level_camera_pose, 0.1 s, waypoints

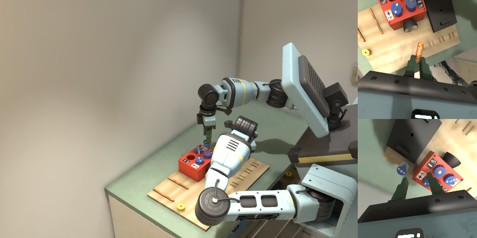R 94 1015 1420, -1 100 0, 13 1 -99, 50. L 183 976 1204, -10 94 33, 97 1 25, 13. Base. Camera 2031, -2 54 84, 100 3 0
R523754605499600500513501401050 L546744551490594533597501525013 B500500500

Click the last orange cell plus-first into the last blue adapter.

R524760619499600501513501401050 L542729552499594534600501501000 B499501501
